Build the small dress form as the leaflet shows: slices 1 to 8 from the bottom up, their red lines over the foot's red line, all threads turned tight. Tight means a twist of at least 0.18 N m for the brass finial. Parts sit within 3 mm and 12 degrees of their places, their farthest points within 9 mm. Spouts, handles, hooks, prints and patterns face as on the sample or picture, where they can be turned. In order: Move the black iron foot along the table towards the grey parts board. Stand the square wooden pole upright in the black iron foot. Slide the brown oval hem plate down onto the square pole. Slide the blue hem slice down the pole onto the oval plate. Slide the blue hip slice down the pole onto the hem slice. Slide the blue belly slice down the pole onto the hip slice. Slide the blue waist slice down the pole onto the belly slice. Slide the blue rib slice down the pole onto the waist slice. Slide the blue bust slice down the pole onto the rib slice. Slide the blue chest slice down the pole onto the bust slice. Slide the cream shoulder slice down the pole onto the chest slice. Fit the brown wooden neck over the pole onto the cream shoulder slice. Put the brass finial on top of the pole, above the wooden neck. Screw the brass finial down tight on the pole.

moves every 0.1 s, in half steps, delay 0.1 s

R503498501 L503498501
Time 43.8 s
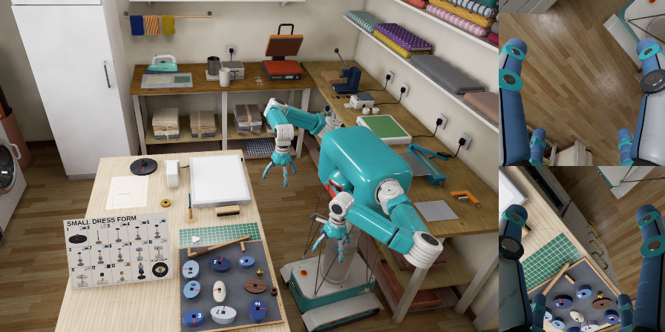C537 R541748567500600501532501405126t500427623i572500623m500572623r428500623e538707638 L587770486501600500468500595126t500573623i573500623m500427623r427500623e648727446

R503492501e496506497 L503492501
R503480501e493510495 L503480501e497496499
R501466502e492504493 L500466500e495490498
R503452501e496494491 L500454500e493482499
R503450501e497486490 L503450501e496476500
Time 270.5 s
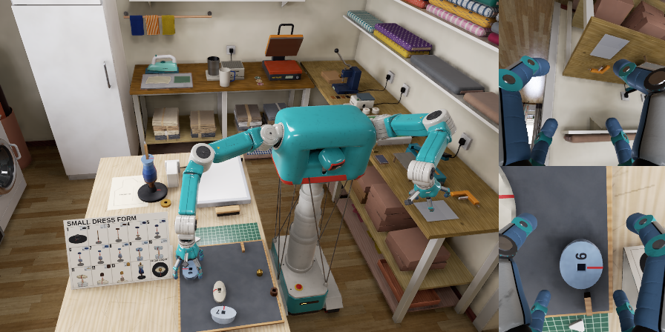C537 R452794475500600493425505566112t500437623i563500623m500563623r437500623e460715547 L677722507556576533418546534085t500548623i549500623m500451623r451500623e685670551

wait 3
R500496500
R499496498
hold
hold
R501496502
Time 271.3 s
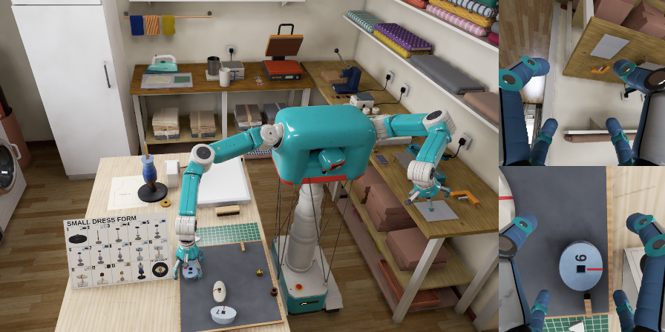C537 R452794475499600493425505566112t500437623i563500623m500563623r437500623e460715546 L677722507556576533418546534085t500548623i549500623m500451623r451500623e685670551

hold
R501502502
R501514502499502498500
R501532502
R499546503
R501548502
R500540500
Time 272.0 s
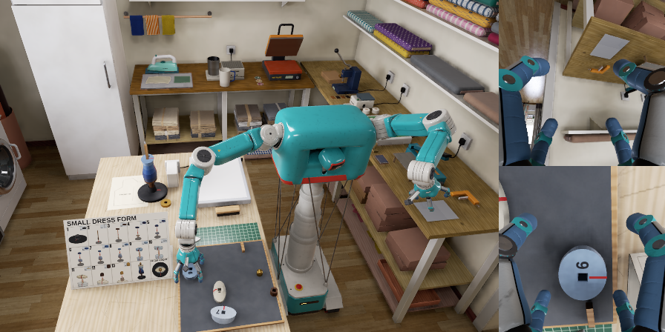C537 R452802475500600492426505567112t500437623i563500623m500563623r437500623e461720545 L677722507556576533418546534085t500548623i549500623m500451623r451500623e685670551

R501528502t500510500i492500500m500493500r508500500
R501516502t500513500i489500500m500489500r512500500
R499506503i489500500m500489500r512500500
Rt500498500i499500500m500499500r501500500
Rt500498501i496500501m500495501r506500501
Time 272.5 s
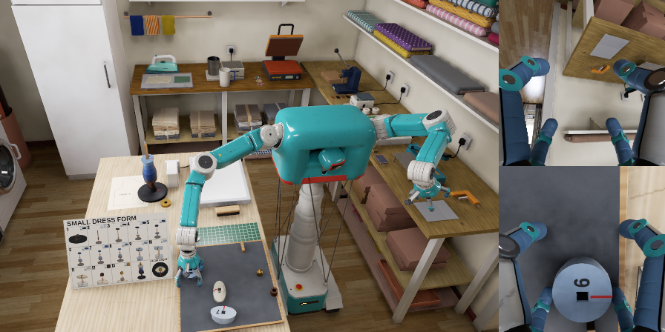C537 R452808475500600492425505566094t500448624i553500623m500556623r446500623e462723544 L677722507556576533418546534085t500548623i549500623m500451623r451500623e685670551

Rt500503501i489500501m500487501r513500501
Rt500509500i485500500m500483500r517500500
Ri488500499
Rm500484500
Ri497500500
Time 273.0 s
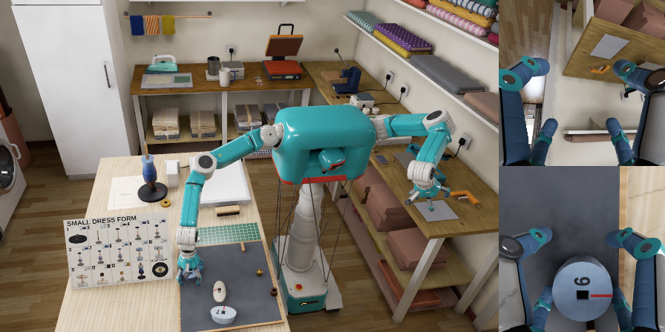C537 R452808475500600492425505566087t500454624i538500623m500554624r448500624e462723544 L677722507556576533418546534085t500548623i549500623m500451623r451500623e685670551

hold
Rt500494500i511500500m500495500r503500500
Rt500496499m500494499r504500499
R500500500m500493499r505500499
Rm500492499r507500499
Rm500491500r508500500
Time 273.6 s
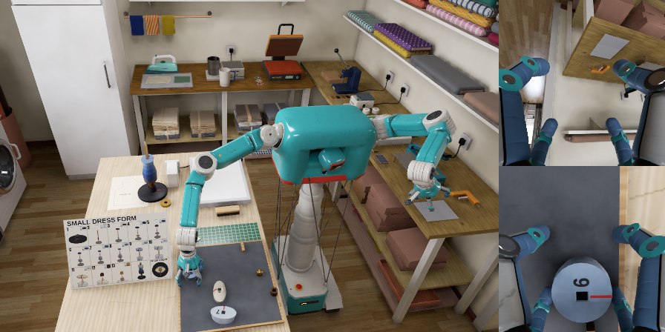C537 R452808475500600492426505567090t500450623i548500623m500554623r446500623e462724544 L677722507556576533418546534085t500548623i549500623m500451623r451500623e685670551

Rm500490500r509500500
Rm500489500
R499496503r510500500
R499488503m500488500r511500500
R499474503m500487500r512500500
R501450502m500486500r513500500
R503432505498496501500m500486500r514500500
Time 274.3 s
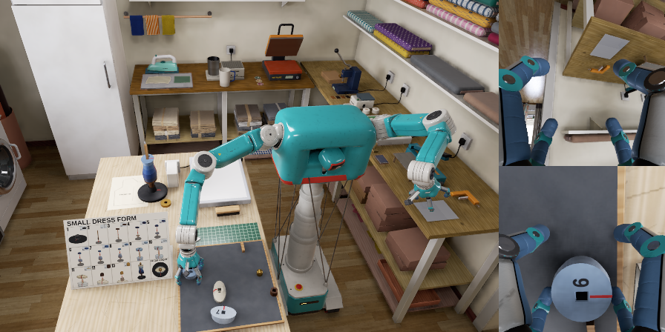C537 R452803475500600492426505567089t500450623i549500623m500553623r446500622e461720545 L677722506556576533418546534085t500548623i549500623m500451623r451500623e685670551

R508424521498482501500m500485500r515500500
R516422537500468500500e477438543
R523424555502450499500m500484500r516500500
R529426572502436499500m500483500r517500500
R532428582500428500500r518500500
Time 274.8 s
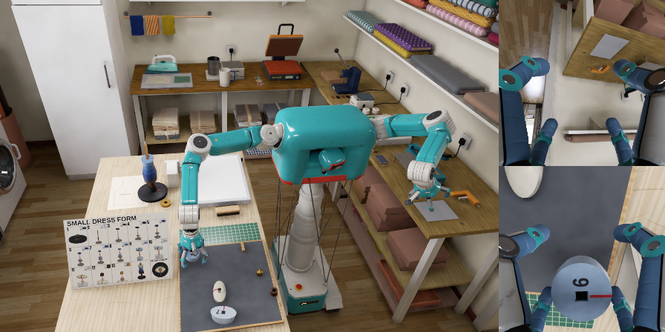C537 R456786484502600492410505542089t500450623i549500623m500553623r446500623e456708554 L677722506556576533418546534085t500548623i549500623m500451623r451500623e685670551

R532426587500426500500m500482499r519500500
R530426588500426500500m500481499
R527428589500428500500r520500500
R524428593502426499500m500480499
R520428593502426499500m500479499r521500499
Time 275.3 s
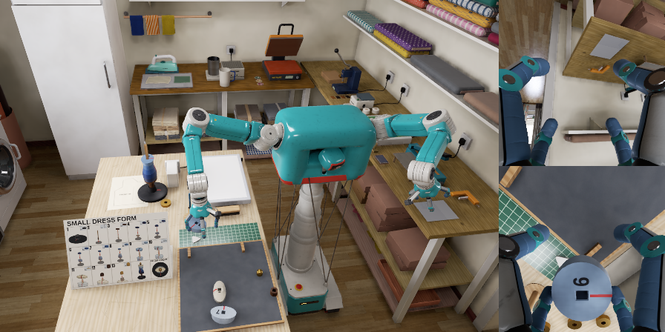C537 R464765510507600496405505470089t500450623i549500623m500553623r447500623e452688580 L677722507556576533418546534085t500548623i549500623m500451623r451500623e685670551

R511430589502426499500
R500432585500426500500m500478498r522500498
R483436578500426500500r523500498e516474577
R468440570502428499500m500477498
R452444560502428499500m500476498r524500497
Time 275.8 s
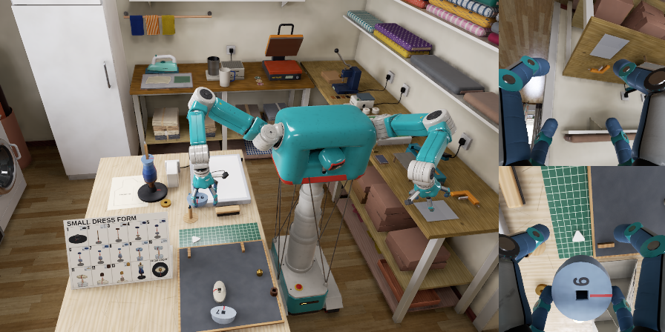C537 R462748531508600502445506417089t500450623i549500623m500553623r447500623e457678601 L677722507556576533418546534085t500548623i549500623m500451623r451500623e685670551

R436448552501426502500
R427450545501424502500m500475498r525500497
R418450541500426500500
R413450537500426500500m500474498r525500497
R412452535501426502500m500473497r526500496
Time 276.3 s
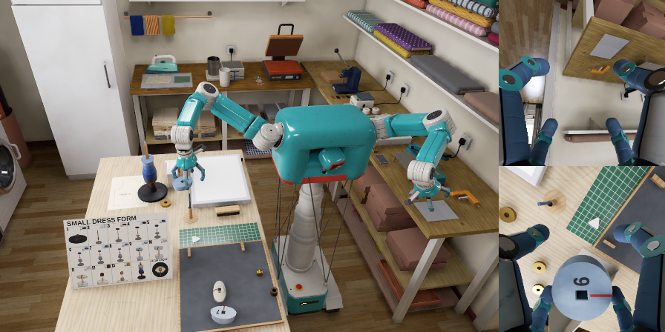C537 R442734543506600507509506401089t500450623i549500623m500553623r448500623e459678609 L677722507556576533418546534085t500548623i549500623m500451623r451500623e685670551

R411452533501426502500m500472497
R410452529501426502500r527500496
R412454526499428503500m500471496
R421458521499434503500
R441468516501452502500m500470496r528500496
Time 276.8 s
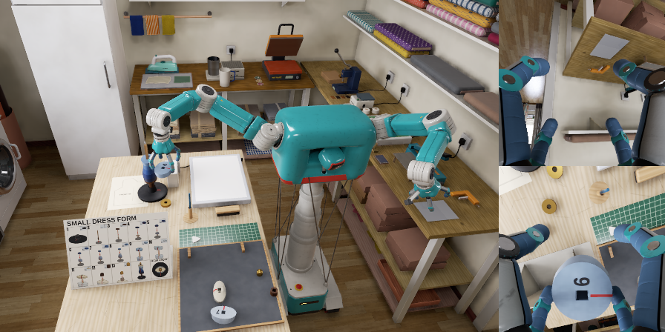C537 R419723550500600509567506426089t500450623i549500623m500553623r448500623e457680607 L677722507556576533418546534085t500548623i549500623m500451623r451500623e685670551

R462478510500468500500m500469496
R482488504500484500500m500469495r529500495
Rm500468495
Rr530500495
Rm500467495
hold
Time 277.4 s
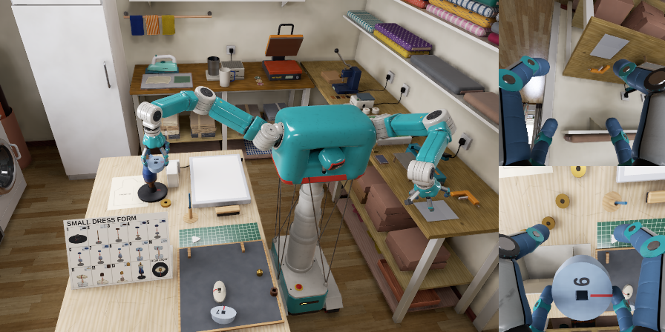C537 R414720551499600509578506437089t500450623i549500623m500553623r448500623e456681604 L677722507556576533418546534085t500548623i549500623m500451623r451500623e685670551

Rm500466494r531500494 B494500500
B483500500
Rm500465494r532500494 B470500500
Rm500465493 B459500501
Rm500464493 B449500501
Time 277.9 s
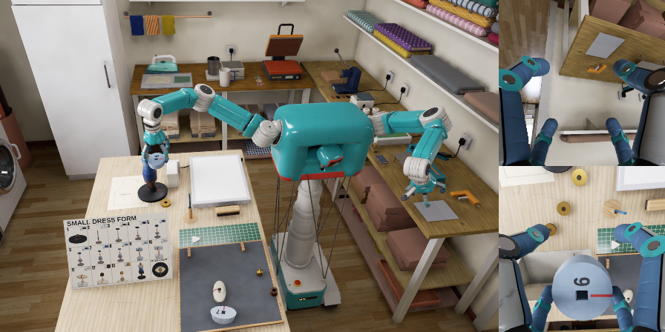C537 R412720563499600509577507437089t500450623i549500623m500553623r448500623e454681616 L675722518556576533418546534085t500548623i549500623m500451623r451500623e683670563

Rr533500494 B442500501
Rm500463493 B437500502
Rm500463492r533500493 B435500502
Rm500462492r534500493 B436500502
B440500503
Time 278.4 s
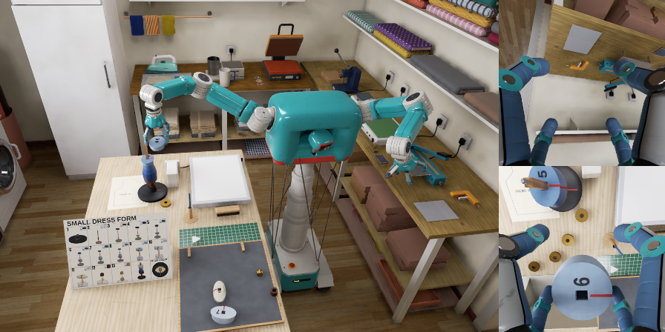C537 R406720596499600509577507437089t500450623i549500623m500552623r448500623e448681648 L669722551556576533418546534085t500548623i549500623m500451623r451500623e677670595

Rm500462492r535500493 B447499503
Rm500461492 B455499503
B466500500
Rr536500492 B478500499
Rm500460491
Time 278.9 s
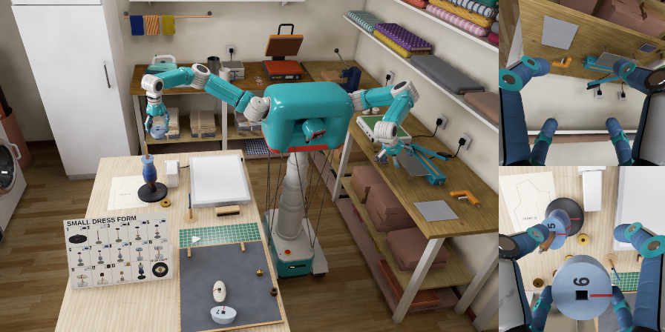C537 R403720616499600509578506438089t500450623i549500623m500552623r448500623e444681668 L666722573556576533418546533085t500548623i549500623m500451623r451500623e674670617

hold
Rr537500492
Rm500459491
hold
Rr538500492
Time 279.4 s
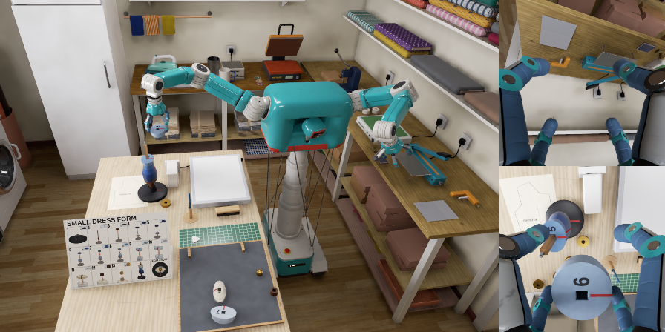C537 R403720616499600509578506438088t500450623i549500623m500552623r448500623e444681669 L666722573556576533418546533085t500548623i549500623m500451623r451500623e674670617

hold
hold
Rr539500492
hold
Rr539500491 B500500500
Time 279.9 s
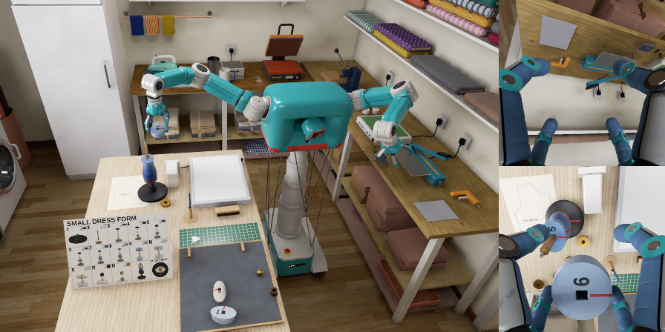C537 R403720615499600509578507438088t500450623i549500623m500552623r448500623e444681669 L666722573556576533418546533085t500548623i549500623m500451623r451500623e674670617

R498498501r540500491
R490502503
R479508502
R461518502498502501500
R447526502
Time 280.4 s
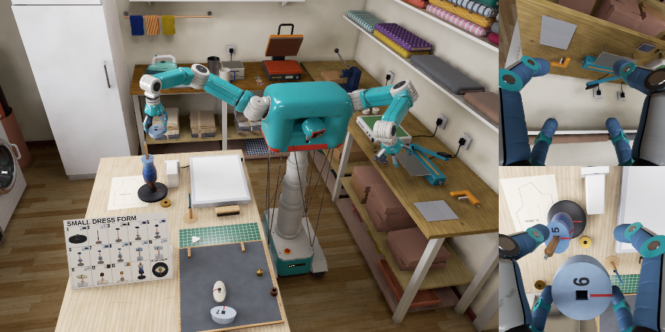C537 R398722615499600509578506437088t500450623i549500623m500552623r448500623e444682666 L666722573556576533418546533085t500548623i549500623m500451623r451500623e674670617

R445528503497502499500
R450526503
R462524504498500501500
R476522501498500501500
R487524502
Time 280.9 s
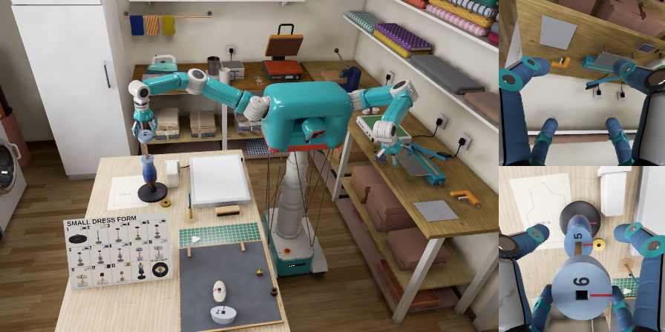C537 R387730616499600507577505436088t500450623i549500623m500552623r448500623e441685659 L666722573556576533418546533085t500548623i549500623m500451623r451500623e674670617

R495528503
R498530501
R500530500
R501530502
R501532502498500501500
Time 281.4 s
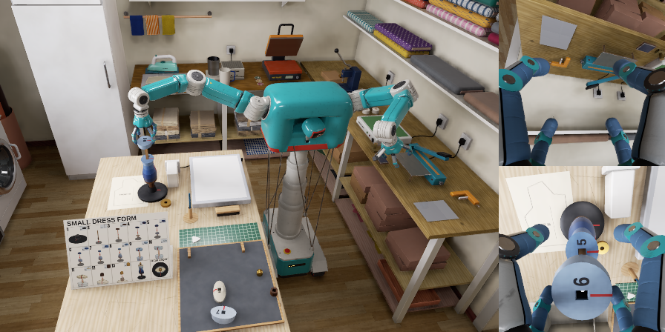C537 R386739616499600507577505436088t500450623i549500623m500552623r448500623e441686660 L666722573556576533418546533085t500548623i549500623m500451623r451500623e674670617

R500534500494500501500
R499536503486500498500
R499542503471500496500
R500548504461500497500
R500548504462500496500
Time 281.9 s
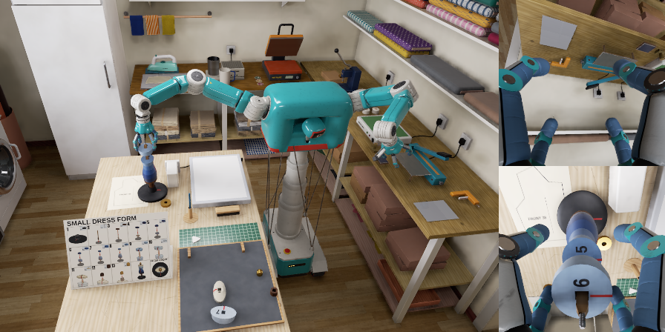C537 R386749615501600492577494437088t500450623i549500623m500552623r448500623e441687664 L666722572556576533418546533085t500548623i549500623m500451623r451500623e674670617

R500546504472500498500
R498538501
R500528500
R500516500502500499500
R500508500t500494501i507500500m500465495r535500495
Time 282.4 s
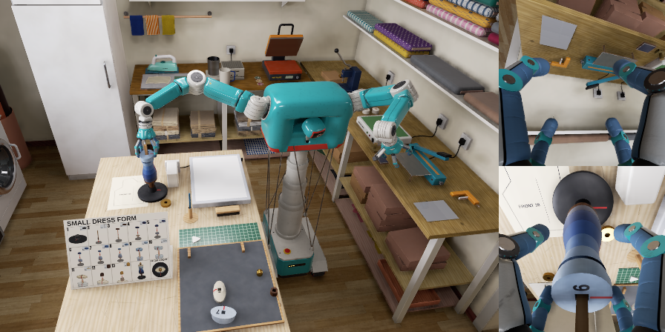C537 R386760616502597476577483438088t500450623i549500623m500552623r448500623e441691671 L666722573556576533418546533085t500548623i549500623m500451623r451500623e674670617

R500504500t500485500i515500500m500473500r527500500
Rm500475501r525500501
Rm500477502r523500502
Rm500479502r521500502
Rm500481501r519500501
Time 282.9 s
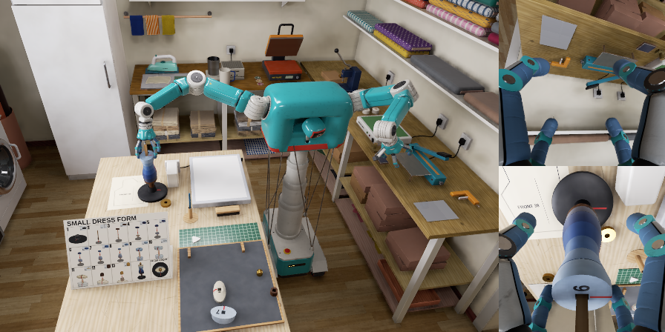C537 R386760615502597476577483438104t500436623i564500623m500553626r447500626e441691671 L666722573556576533418546533085t500548623i549500623m500451623r451500623e674670617

Rm500483501r516500501
Rm500485501r514500501
Rm500487501r512500501
Rm500489501r510500501
Rm500491500r508500500
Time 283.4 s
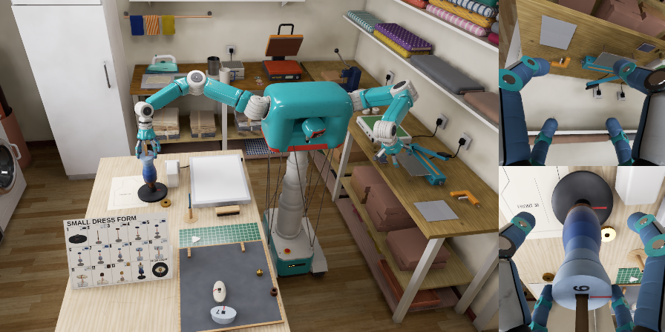C537 R386760616502597476577483439105t500435623i564500623m500554626r446500626e441691671 L666722573556576533418546533085t500548623i549500623m500451623r451500623e674670617

Rm500493500r505500500
Rm500496500r503500500
Rm500497500r502500500
Rm500499500r500500499
Rm500501499r498500499
Rm500502499r497500499
Rm500504499r496500499
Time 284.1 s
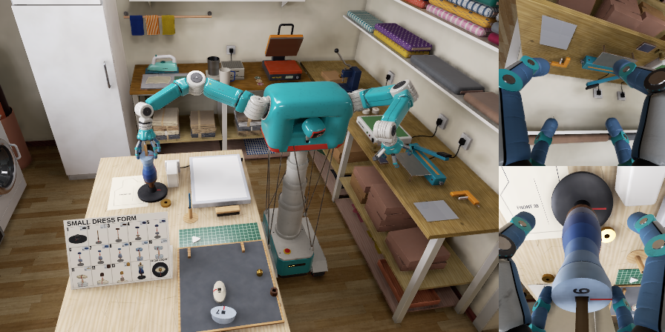C537 R386760616502597476577483439107t500435623i564500623m500556625r444500625e441691671 L666722573556576533418546533085t500548623i549500623m500451623r451500623e674670617

Rm500505499r494500499
Rm500506499r494500499
Rm500506499r495500499
hold
hold
hold
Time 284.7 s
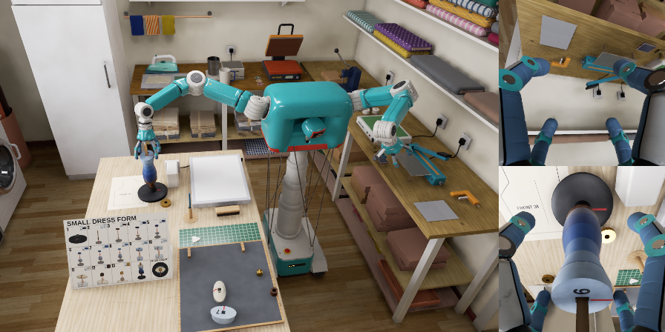C537 R386760615502597477577484438115t500435623i564500623m500564623r436500623e441691671 L666722573556576533418546533085t500548623i549500623m500451623r451500623e674670617

R499492512
R498484523
R496474542
R495466556t500506500i497500500m500496500r505500500
R495460558i496500500
R496460547t500505500i496500500m500495500r505500500
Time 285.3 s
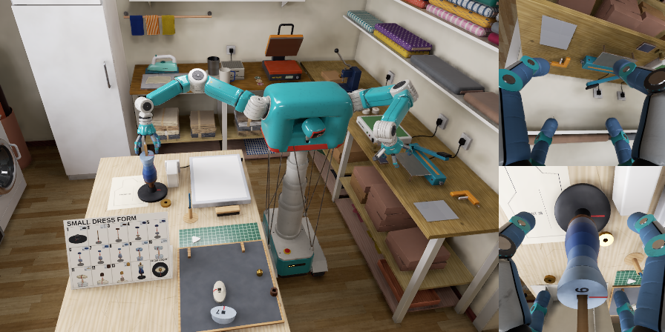C537 R385756623502597477577484438113t500437623i563500623m500564623r437500623e443690676 L666722573556576533418546533085t500548623i549500623m500451623r451500623e674670617

R500464518t500500501m500498501r503500501
R502470486t500504501i492500501m500492501r509500501
R506476445t500499500i499500500m500498500r502500500
R511480414t500504500i492500500m500492500r508500500
R513484391501498502500t500499499i502500499m500502499r496500499
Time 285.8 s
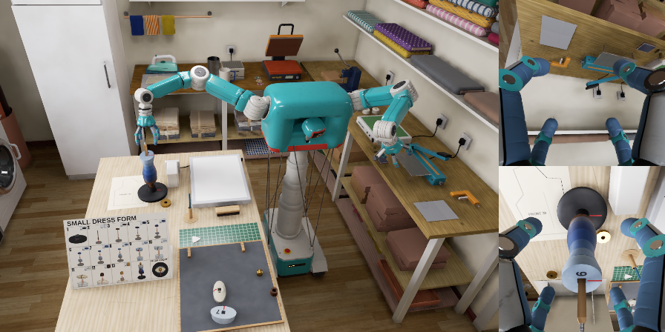C537 R386747622502597477577484438101t500442624i557500624m500556624r446500624e443688674 L666722573556576533418546533085t500548623i549500623m500451623r451500623e674670617

R513486377
R514486370500498500500t500499500
R516486371
R518488375500498500500r499500500
R520492378501496502500
